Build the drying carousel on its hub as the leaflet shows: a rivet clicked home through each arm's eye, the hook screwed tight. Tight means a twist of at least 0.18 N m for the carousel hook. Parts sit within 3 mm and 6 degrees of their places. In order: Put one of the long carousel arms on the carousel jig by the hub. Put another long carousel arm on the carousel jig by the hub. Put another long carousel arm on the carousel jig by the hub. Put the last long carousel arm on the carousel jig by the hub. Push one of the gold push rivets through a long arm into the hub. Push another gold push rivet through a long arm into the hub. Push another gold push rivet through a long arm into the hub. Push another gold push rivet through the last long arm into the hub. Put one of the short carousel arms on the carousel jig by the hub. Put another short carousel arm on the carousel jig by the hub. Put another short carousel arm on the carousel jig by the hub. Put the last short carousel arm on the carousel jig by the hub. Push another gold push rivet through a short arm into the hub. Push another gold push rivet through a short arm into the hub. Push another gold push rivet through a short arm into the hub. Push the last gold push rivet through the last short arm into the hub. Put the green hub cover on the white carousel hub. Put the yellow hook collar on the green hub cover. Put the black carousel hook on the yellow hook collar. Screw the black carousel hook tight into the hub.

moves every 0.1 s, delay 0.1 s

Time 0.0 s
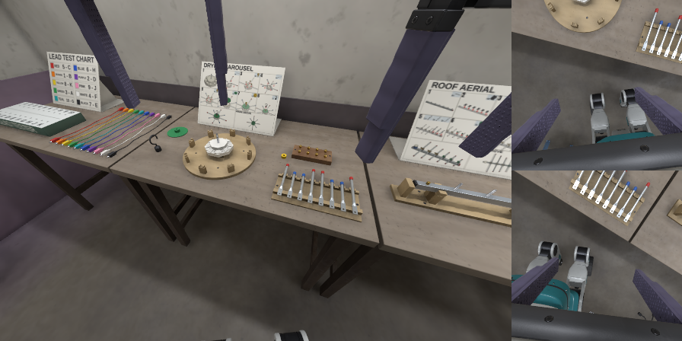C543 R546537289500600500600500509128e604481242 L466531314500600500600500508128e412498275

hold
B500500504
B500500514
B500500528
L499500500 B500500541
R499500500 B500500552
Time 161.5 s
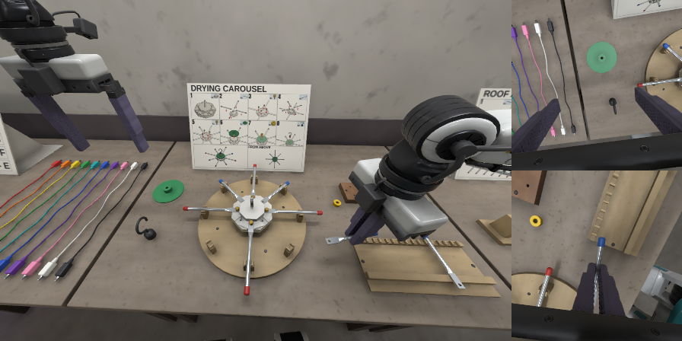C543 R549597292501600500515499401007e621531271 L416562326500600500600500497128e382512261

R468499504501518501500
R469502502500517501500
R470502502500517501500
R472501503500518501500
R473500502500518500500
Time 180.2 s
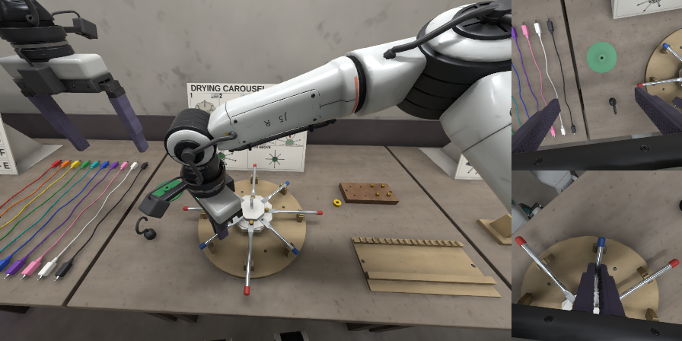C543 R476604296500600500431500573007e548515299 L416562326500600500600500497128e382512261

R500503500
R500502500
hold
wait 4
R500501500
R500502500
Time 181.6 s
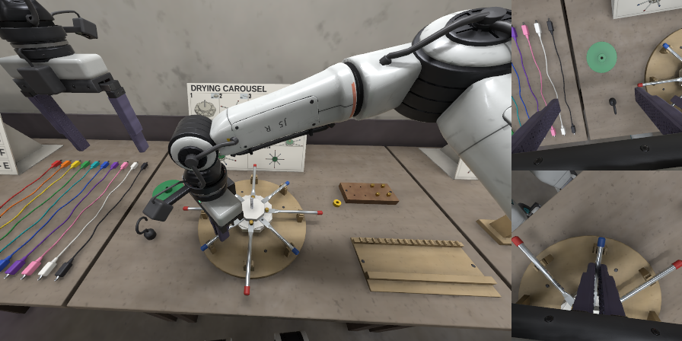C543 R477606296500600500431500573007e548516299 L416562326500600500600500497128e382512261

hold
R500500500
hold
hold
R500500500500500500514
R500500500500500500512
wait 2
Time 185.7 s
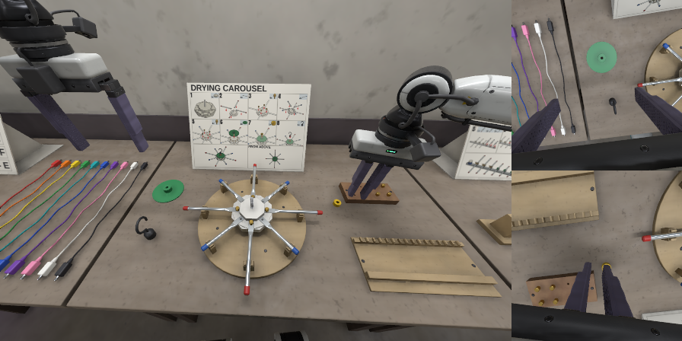C543 R567596321500600500404500528019e621526269 L416561326500600500600500497128e382512261

R536501515500493500500
R533501514500493500500
R529503511500493499500
R524509509501493499500
R520515507501493500500
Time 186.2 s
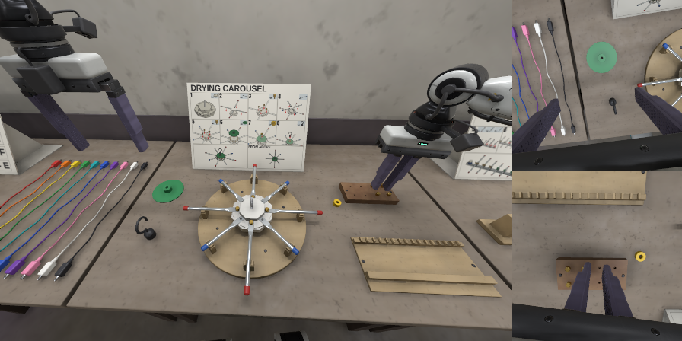C543 R586597328500600500401500515019e625530264 L416561326500600500600500497128e382512261

R512519504500493500500e501502499
R504521503500493499500
R500517501
R499514499
R499510499
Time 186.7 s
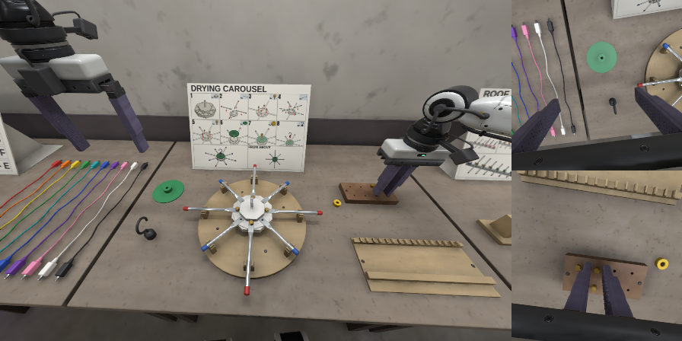C543 R592607331500600500400500503019e625532264 L416562326500600500600500497128e382512261

R500507499
R500503500
R500501500
hold
hold
R500500500500500500481
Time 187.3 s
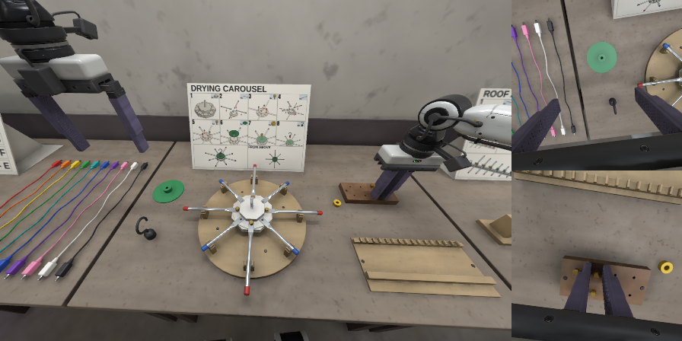C543 R592610330500600500400500504019e625533264 L416562326500600500600500497128e382512261

hold
hold
hold
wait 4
R500497500
R500493500
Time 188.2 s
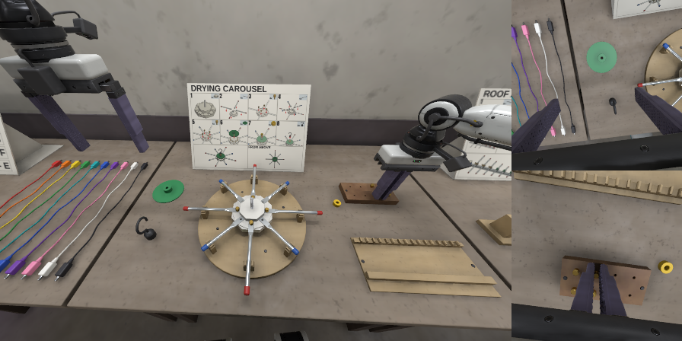C543 R592610330500600500400500504009e625533264 L416562326500600500600500497128e382512261

R500490500
R500489500
R501486500
R501483500
R500481500500503500500
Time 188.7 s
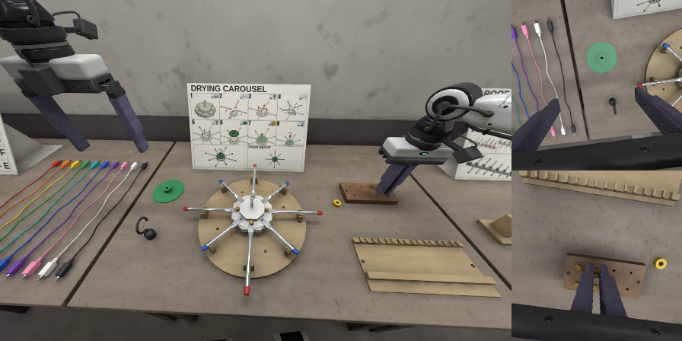C543 R592603330500600500400500504009e625532263 L416562326500600500600500497128e382512261

R498481499500506500500
R492481497500508500500
R484483495500508500500
R475489491500508500500
R470495488499508500500e496492505
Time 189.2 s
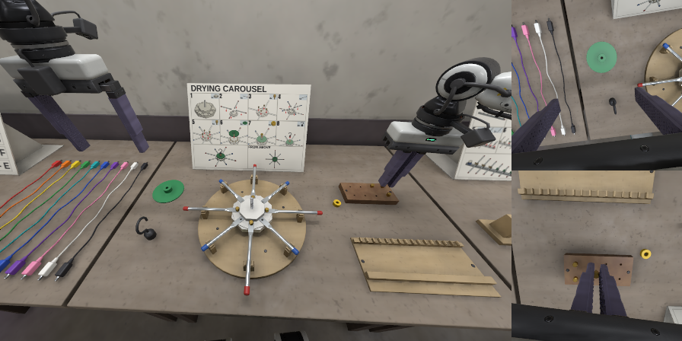C543 R587594329500600501401500516009e625530264 L416562326500600500600500497128e382512261

R467499487499508500500
R465501486500508501500
R462502485500508501500
R460501486500508501500
R459500486499508500500
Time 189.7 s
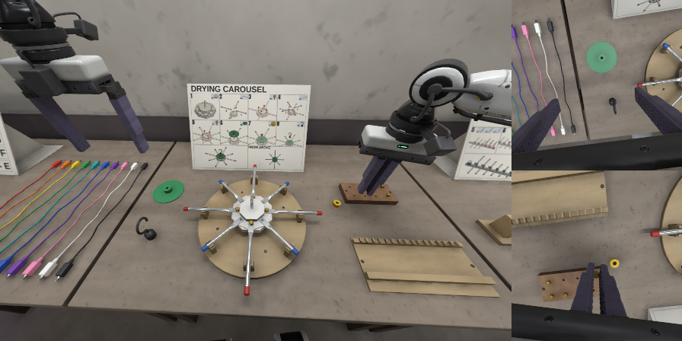C543 R568594321500600500405500531009e622527268 L416562326500600500600500497128e382512262

R458499485499508500500e484488517
R456499485500508501500e481486518
R456498485500508501500
R455499483500508501500
R455500481500508500500
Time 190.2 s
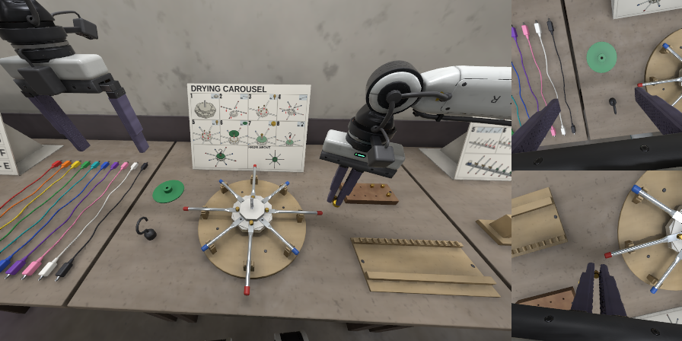C543 R544593312501600500411500545009e612521278 L416562326500600500600500497128e382512261

R456499480500508500500
R457499481500508501500
R457500483500508501500e467487517
R457501485499508501500e463487516
R457500488499508501500
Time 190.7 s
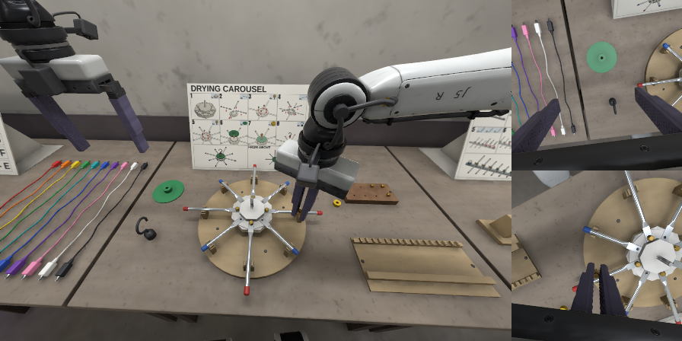C543 R520593302501600500419501558009e595514289 L416562326500600500600500497128e382512261

R458499491500508501500
R460499493500508501500
R461499496500508501500
R463499501500507500500
R467500507500506500500
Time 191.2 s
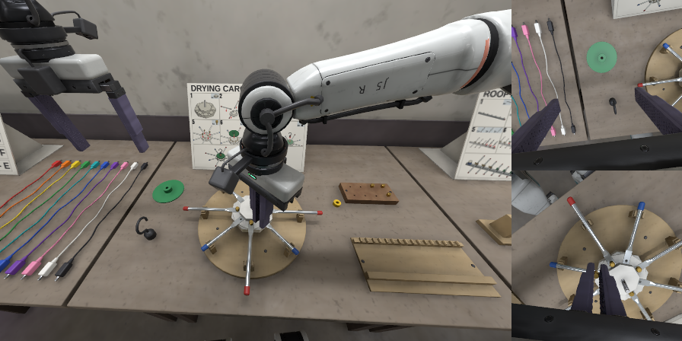C543 R498593298501600500429501570009e573510296 L416562326500600500600500497128e382512261

R472501512
R478503515501501501500
R487508514
R496513511
R499512506
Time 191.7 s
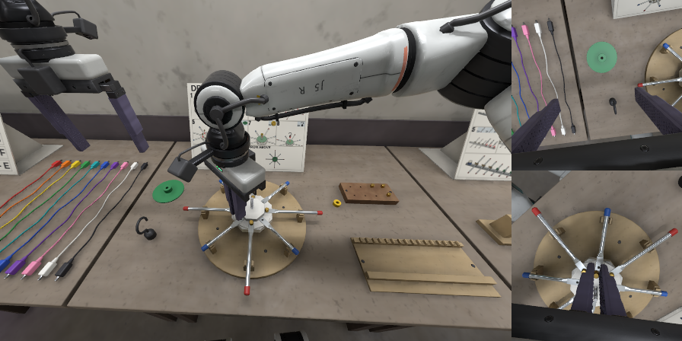C543 R487594304501600500432501573009e559512298 L416562326500600500600500497128e382512261

R500508501
R500505500
hold
R500501500
hold
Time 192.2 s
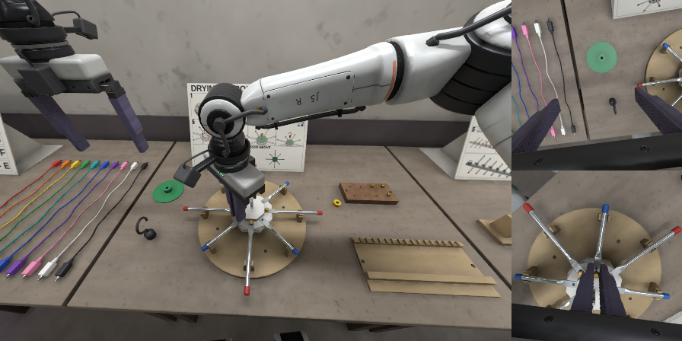C543 R486598305500600500432500573009e559514299 L416562326500600500600500497128e382512261

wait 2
R500502501
R500504501
R500504500
R499504499
R499503500
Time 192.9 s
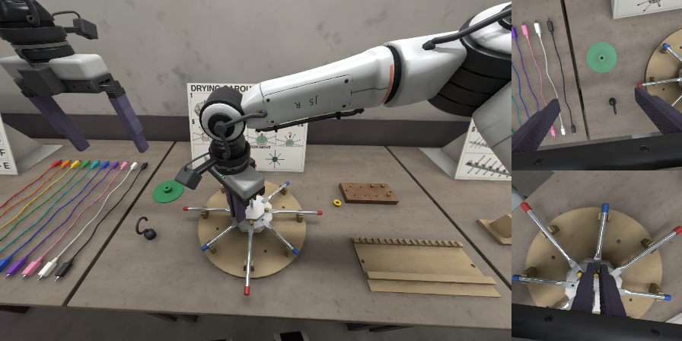C543 R486600305500600500432500573009e559515299 L416562326500600500600500497128e382512261

R500502500
hold
R500500500
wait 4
R500501500
hold
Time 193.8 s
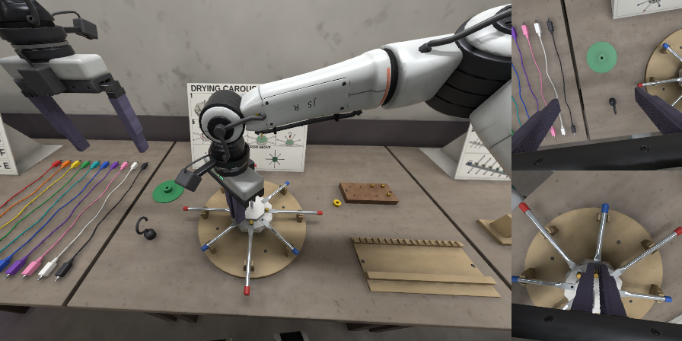C543 R486601305500600500432500573009e558515299 L416562326500600500600500497128e382512261

R500502499
R500503499
R500503500
R500503500
R501503501
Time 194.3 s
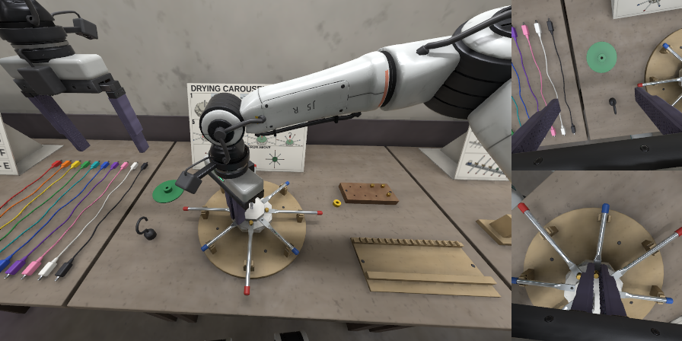C543 R486602305500600500432500573009e558516300 L416562326500600500600500497128e382512261

R501504501
R501505501
R500505500
R500500500
hold
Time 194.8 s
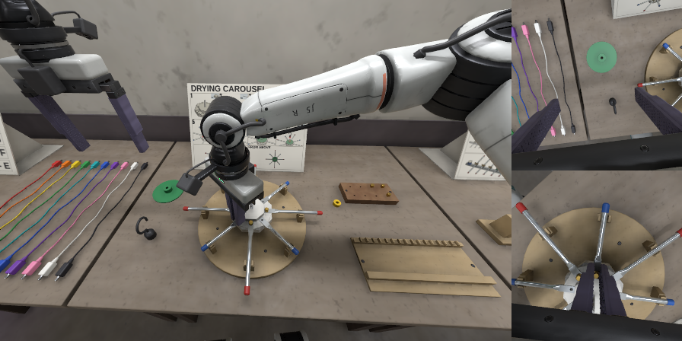C543 R486603305500600500432500573009e558516300 L416562326500600500600500497128e382512262

hold
hold
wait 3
R500501501
R500502501
R500504500
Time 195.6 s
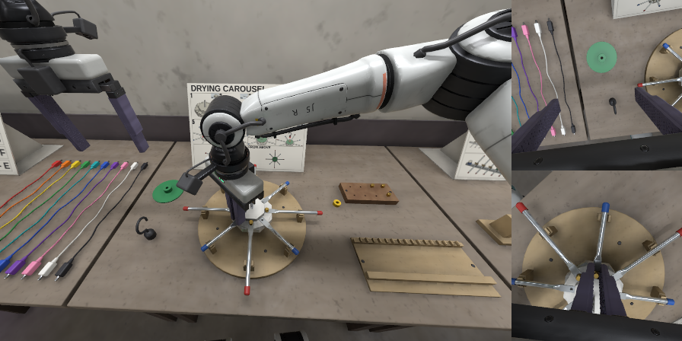C543 R486603305500600500432500573009e558516300 L416562326500600500600500497128e382512262

R500505500
R501506500
R502507501
R502507501
R502508501
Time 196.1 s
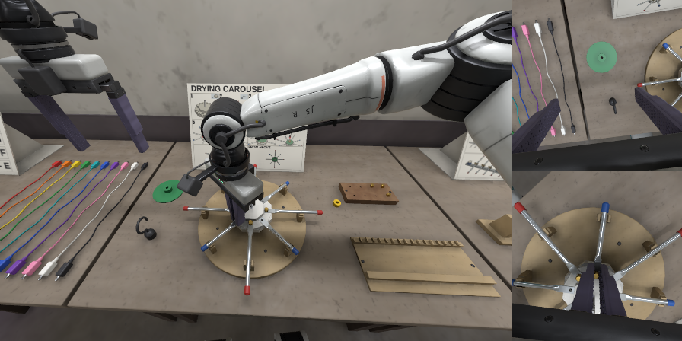C543 R486603305500600500432500573009e558517300 L416562326500600500600500497128e382512262

R502507501
R502507500
R502508500
hold
hold
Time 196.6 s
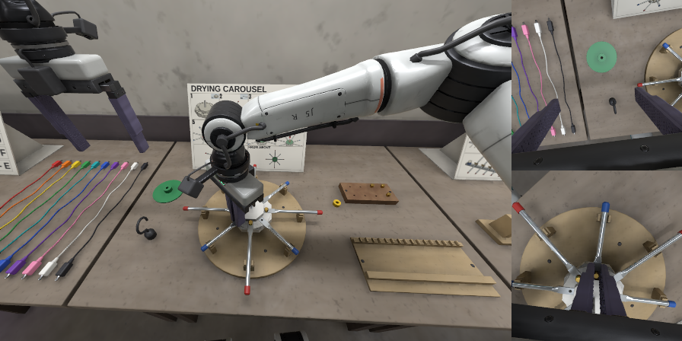C543 R486604306500600501432499573009e558517300 L416562326500600500600500497128e382512262

R502506501
R502504500
R502502500
R501500500
R501500500
R500499500
hold
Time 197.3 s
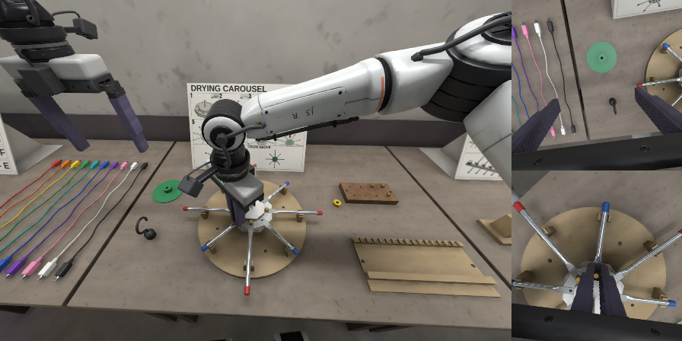C543 R486604305500600500432500573009e558517300 L416562326500600500600500497128e382512261

hold
hold
R500500500500500500515
R500500500500500500509
hold
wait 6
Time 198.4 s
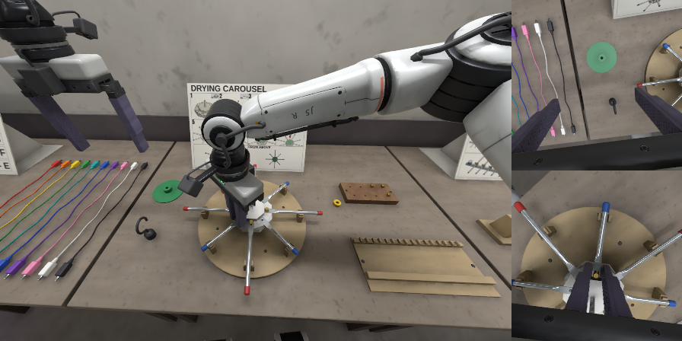C543 R486604305500600500432500573018e558517300 L416562326500600500600500497128e382512261

hold
R500497500
R500494500
R500489500
R500486499
R500485496
R501485492
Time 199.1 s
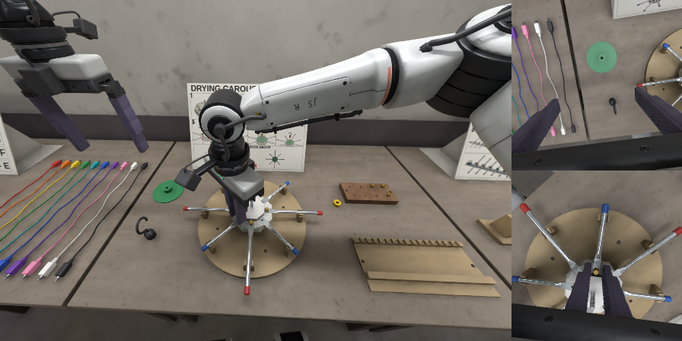C543 R486599305500600500432500573018e559515299 L416562326500600500600500497128e382512261

R510490490500499500500
R520495489500497500500
R527498490500495500500
R530500491500494500500
R533500496499493500500
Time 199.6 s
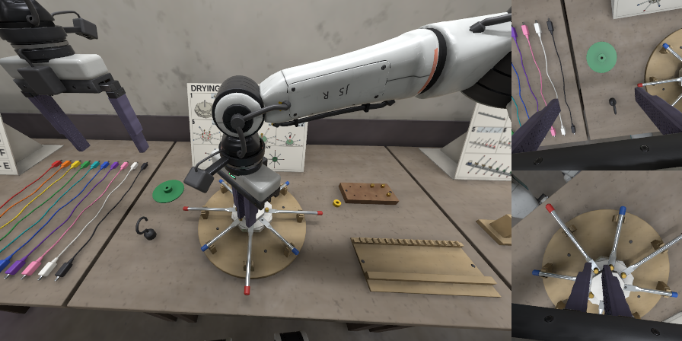C543 R493595300500600501429499570018e567511297 L416562326500600500600500497128e382512261

R536499502499493499500
R538499507500493499500
R539499511500493499500
R542499514499493500500
R544500515499493500500
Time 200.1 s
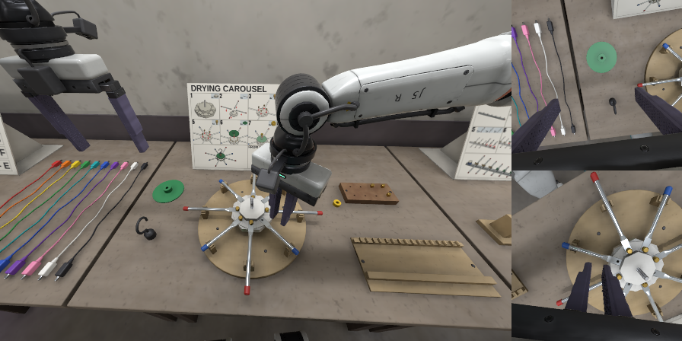C543 R513594302500600501420499560018e587514293 L416562326500600500600500497128e382512261

R545502514500493499500e536508481
R545504514500492499500e533508480
R545503515500493499500
R546502515500493499500
R546501515500493499500
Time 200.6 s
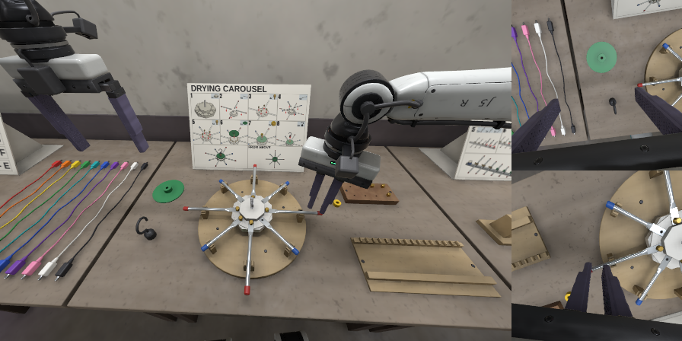C543 R538595310500600500413500548018e607519282 L416562326500600500600500497128e382512261

R544500516501493500500
R544500516501493500500
R544500514500493499500
R543500512500493499500e514505482
R542500512500493499500
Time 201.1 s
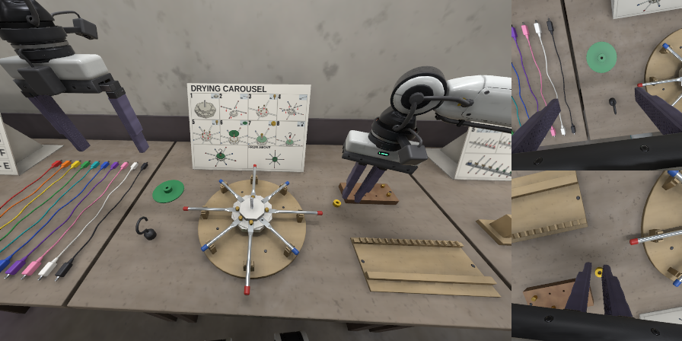C543 R562596319499600500407499536018e620526270 L416562326500600500600500497128e382512261

R541501512500493499500
R540502512500493499500
R538501512501493500500
R536501512501493500500
R533503511500493499500
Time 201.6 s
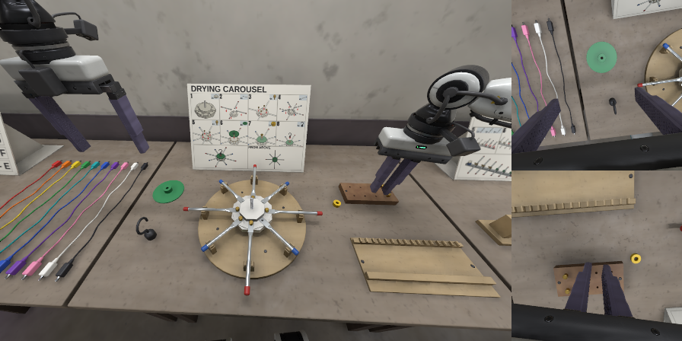C543 R585596325499600500403499523018e626530262 L416562326500600500600500497128e382512261

R531505509500493499500
R527510507500493499500
R521515506500493499500
R511519503501493500500
R503521500501493500500
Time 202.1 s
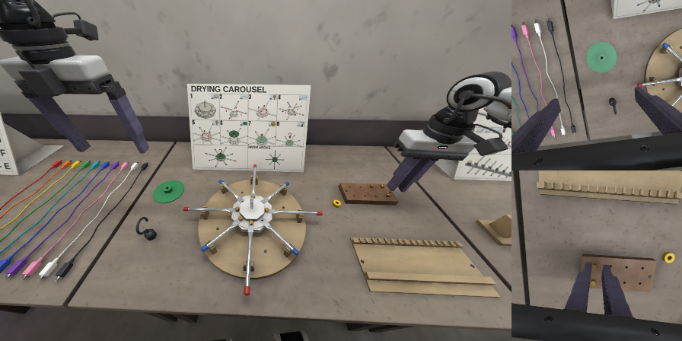C543 R600601330500600500400500510018e627533261 L416562326500600500600500497128e382512261

R500518500
R499513500
R499508500500500500500
R499506500
R499504501
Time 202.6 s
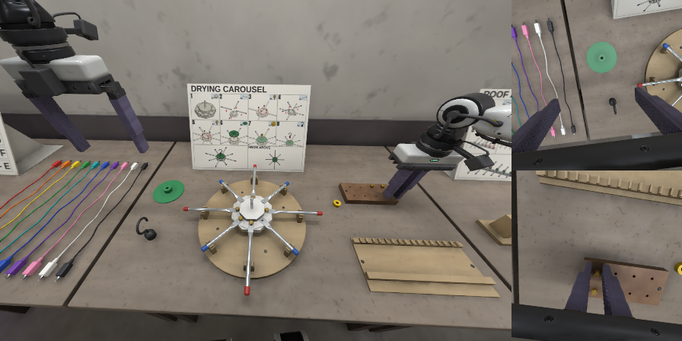C543 R601609330500600500400500503018e627535260 L416562326500600500600500497128e382512261

hold
hold
hold
R500499499
R500499498
hold
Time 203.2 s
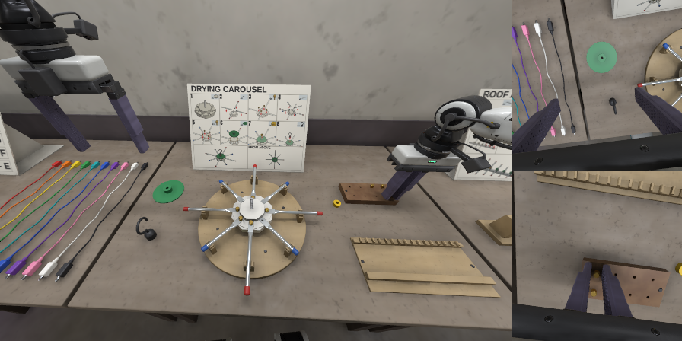C543 R601610330500600500400500503018e627535260 L416562326500600500600500497128e382512261

hold
hold
R499500500500500500482
hold
R500500500
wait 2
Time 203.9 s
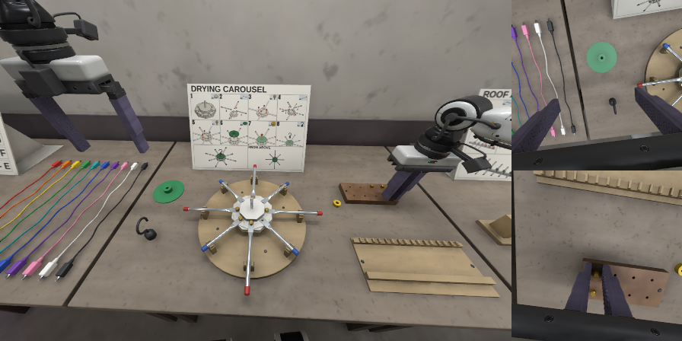C543 R601610330500600500400500503010e628535260 L416562326500600500600500497128e382512261

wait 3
R500497500
R499494500
R499491500e499494500
R499489500
R499487500
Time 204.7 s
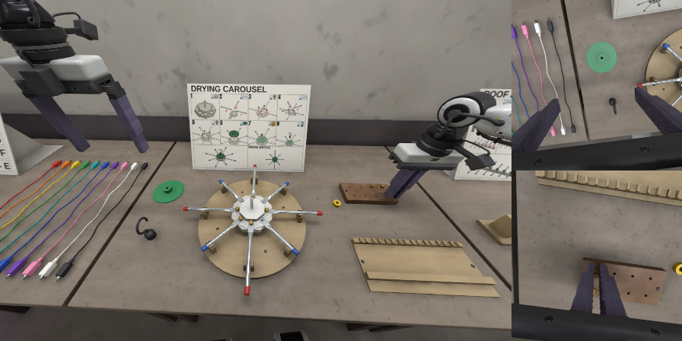C543 R600607330500600500400500504009e627534260 L416562326500600500600500497128e382512261

R500485500500499500500
R500481500500496500500
R498478498499493500500
R490480496499491500500
R481484495500490500500
